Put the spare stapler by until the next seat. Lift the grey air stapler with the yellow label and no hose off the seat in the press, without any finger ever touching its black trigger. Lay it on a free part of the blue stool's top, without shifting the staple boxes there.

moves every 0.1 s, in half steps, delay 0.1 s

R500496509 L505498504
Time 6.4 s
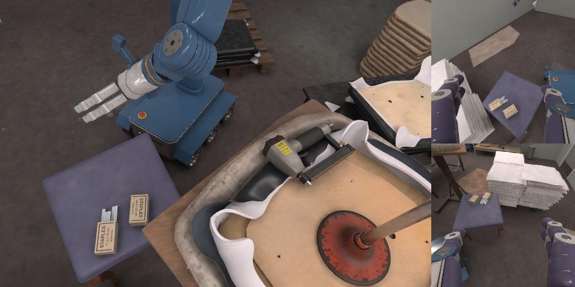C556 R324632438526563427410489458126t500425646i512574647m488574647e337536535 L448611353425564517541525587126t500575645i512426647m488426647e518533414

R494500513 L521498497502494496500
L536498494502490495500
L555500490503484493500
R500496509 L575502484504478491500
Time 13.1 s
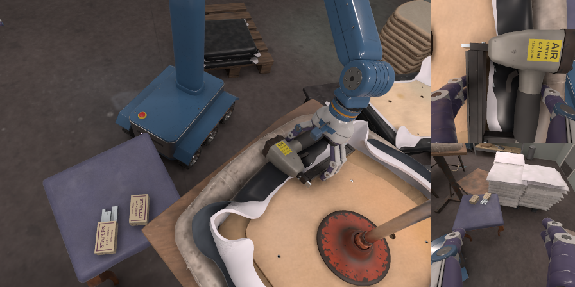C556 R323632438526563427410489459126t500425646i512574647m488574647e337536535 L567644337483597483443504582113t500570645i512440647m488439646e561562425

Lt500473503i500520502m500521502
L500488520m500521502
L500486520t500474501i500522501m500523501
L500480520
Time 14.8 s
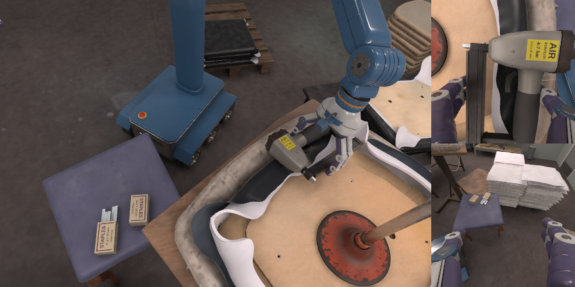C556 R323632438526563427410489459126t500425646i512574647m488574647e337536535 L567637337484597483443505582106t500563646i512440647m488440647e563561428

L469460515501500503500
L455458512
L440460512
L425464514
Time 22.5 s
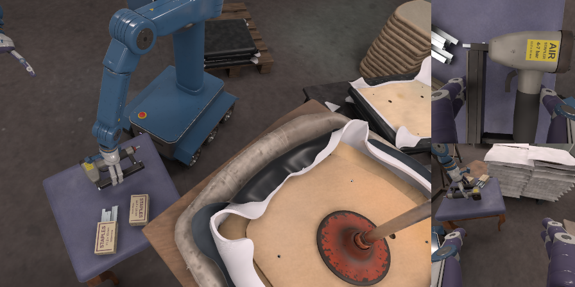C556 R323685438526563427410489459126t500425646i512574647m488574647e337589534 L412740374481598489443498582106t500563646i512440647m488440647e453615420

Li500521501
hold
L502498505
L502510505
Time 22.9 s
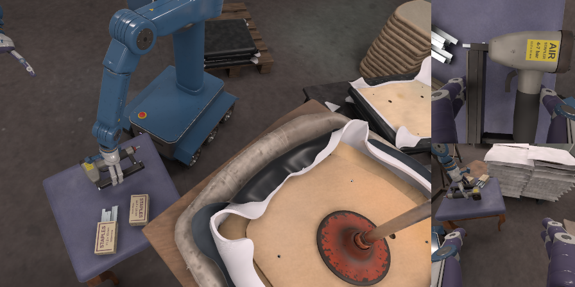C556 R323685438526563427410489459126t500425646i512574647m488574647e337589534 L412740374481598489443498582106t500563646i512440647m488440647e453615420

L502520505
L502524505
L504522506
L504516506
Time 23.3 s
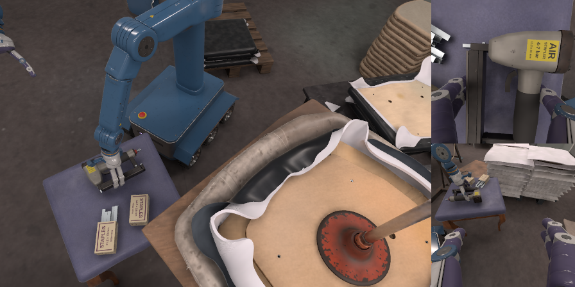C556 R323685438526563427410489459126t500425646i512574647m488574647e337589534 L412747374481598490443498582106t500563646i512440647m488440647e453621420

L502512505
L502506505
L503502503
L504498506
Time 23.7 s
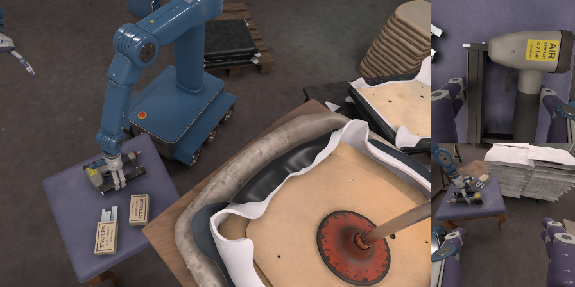C556 R323685438526563427410489459126t500425646i512574647m488574647e337589534 L412751374481598490443498582106t500563646i512440647m488440647e453625419

L502496505
L502494505
hold
hold
L502496505
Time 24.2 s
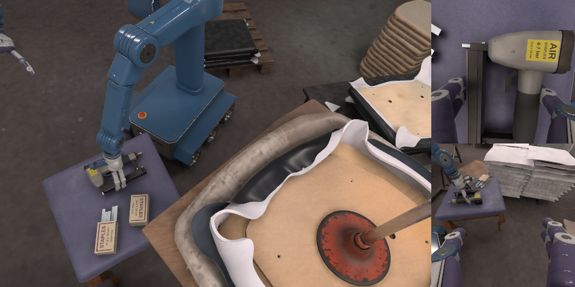C556 R323685438526563427410489459126t500425646i512574647m488574647e337589534 L412752374481598489443498582106t500563646i512440647m488440646e453626419

L502502505t500481502i500515501m500518501
Lt500494501i500505501m500506501
L502502505502500501500t500501500i500499500m500499500
Lt500503500i500497500m500497500
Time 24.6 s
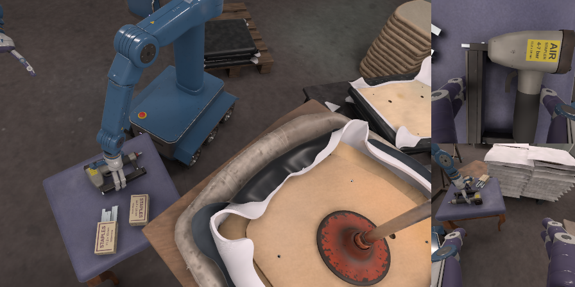C556 R323685438526563427410489459126t500425646i512574647m488574647e337589533 L412752374481598489443499582107t500564645i512440647m488440646e453627419

Lt500504500i500495500m500495500
Lt500509501i500490501m500489501
Lm500489501
Lt500504501i500492500m500490501
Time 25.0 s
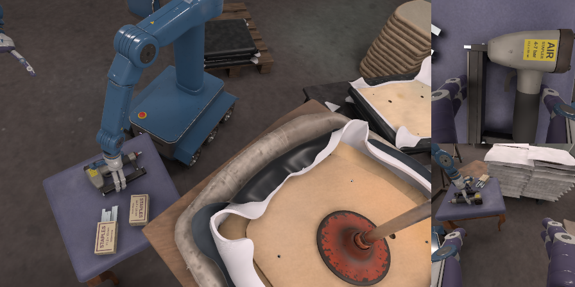C556 R323685438526563427410489459126t500425646i512574647m488574647e337589533 L412752374482598489443499582123t500572646i512431647m488432647e453627419

Lt500502499m500492498
hold
L502496505m500496499
L504484506m500498500
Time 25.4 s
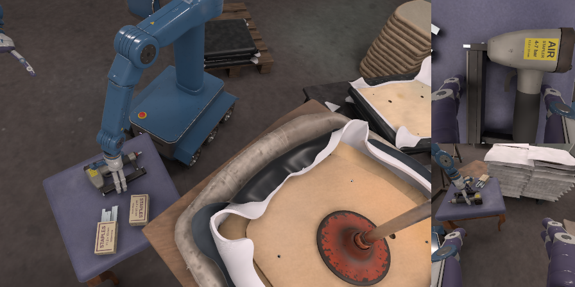C556 R323685438526563427410489459126t500425646i512574647m488574647e337589533 L412752374481598489443498582126t500575646i512426647m488422645e453627419

L507466508m500501501
L511448509m500505501
L514434513499500502500
L519422515498500505500m500503500
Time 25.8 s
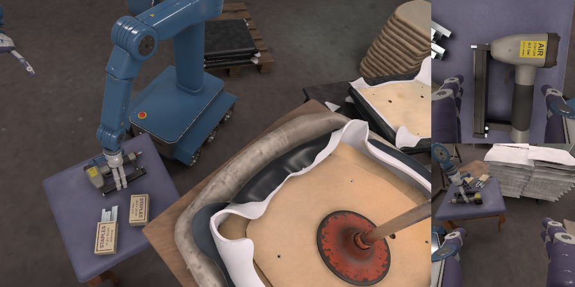C556 R323685438526563427410489459126t500425646i512574647m488574647e337589533 L414744375481598489443498582126t500575645i512425647m488424647e453620420

L522414519496500509500
L524412524495500511500m500501500
L527416528493500515500
L526422529493502516500
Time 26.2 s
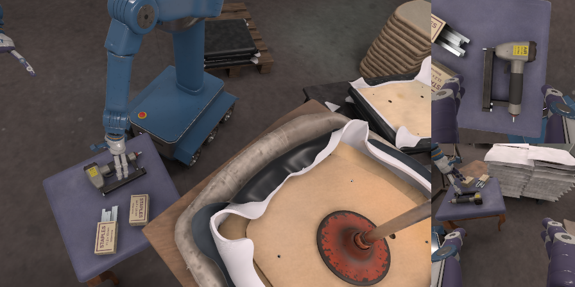C556 R323685438526563427410489459126t500425646i512574647m488574647e337589533 L418726378475596485443498582126t500575645i512425647m488426646e456601422

L527432528492502514500
L526446525493500510500
L521462522496500509500
L513484519498500505500
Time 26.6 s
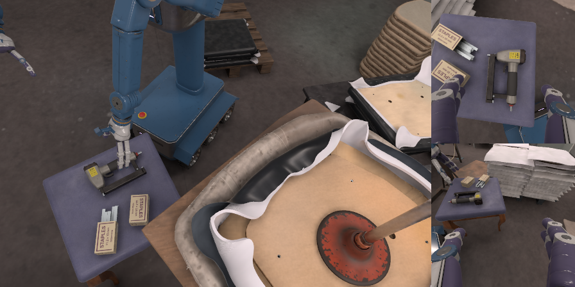C556 R323685438526563427410489459126t500425646i512574647m488574647e337589533 L422711380466592479443498582126t500575645i512425647m488426647e462585427

hold
hold
hold
hold
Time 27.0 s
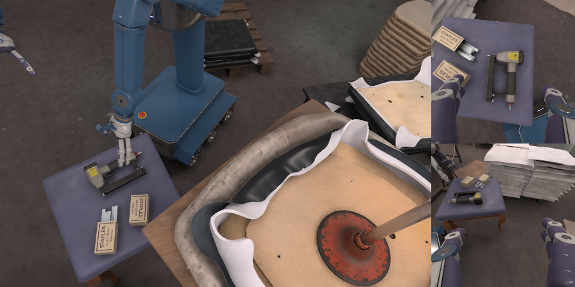C556 R323685438526563427410489459126t500425646i512574647m488574647e337589533 L422710381465591479443497582126t500575645i512425647m488426647e463583427

hold
hold
L506506511
hold
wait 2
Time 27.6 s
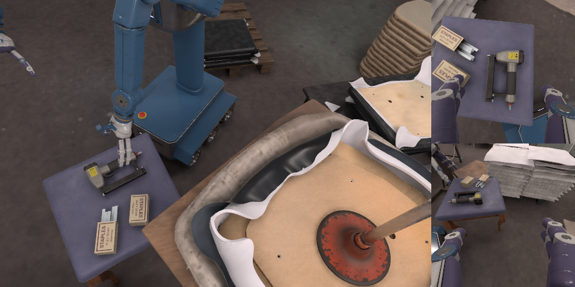C556 R323685438526563427410489459126t500425646i512574647m488574647e337589533 L422710381465591479443497582126t500575645i512425647m488426647e463583427

hold
hold
hold
hold
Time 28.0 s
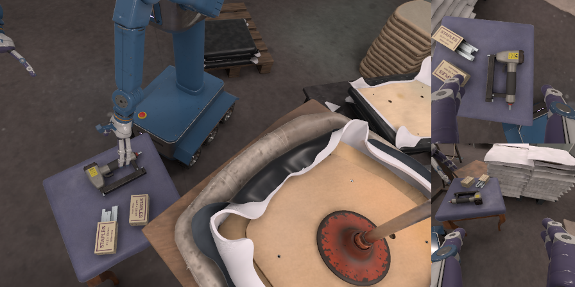C556 R323685438526563427410489459126t500425646i512574647m488574647e337589533 L422710381465591479443497582126t500575645i512425647m488426647e463583427

hold
hold
hold
hold
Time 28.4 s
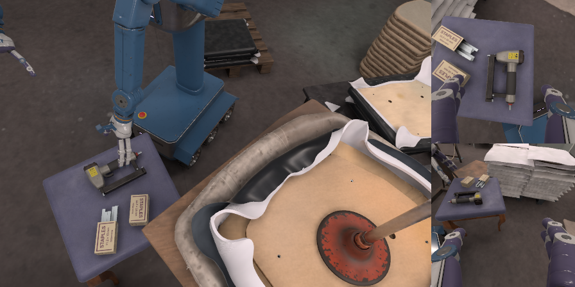C556 R323685438526563427410489459126t500425646i512574647m488574647e337589533 L422710381465591479443497582126t500575645i512425647m488426647e463583427

done
